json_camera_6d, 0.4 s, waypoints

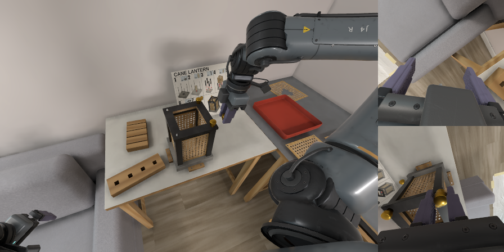R 131 -33 540, -9 66 75, 20 75 -63, 24. L -469 327 453, -19 51 84, 45 -71 53, 94. Base. Head -63 48. Camera 683, 0 -66 -75
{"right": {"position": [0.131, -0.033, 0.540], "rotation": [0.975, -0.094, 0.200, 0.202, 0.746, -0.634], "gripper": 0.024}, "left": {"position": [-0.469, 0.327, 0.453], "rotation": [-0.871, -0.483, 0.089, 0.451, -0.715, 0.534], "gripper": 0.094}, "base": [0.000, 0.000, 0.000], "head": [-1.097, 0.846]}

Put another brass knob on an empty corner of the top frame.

{"right": {"position": [0.120, -0.036, 0.533], "rotation": [0.952, -0.163, 0.260, 0.294, 0.729, -0.618], "gripper": 0.000}, "left": {"position": [-0.469, 0.328, 0.453], "rotation": [-0.871, -0.483, 0.091, 0.452, -0.715, 0.533], "gripper": 0.094}, "base": [0.000, 0.000, 0.000], "head": [-1.098, 0.847]}
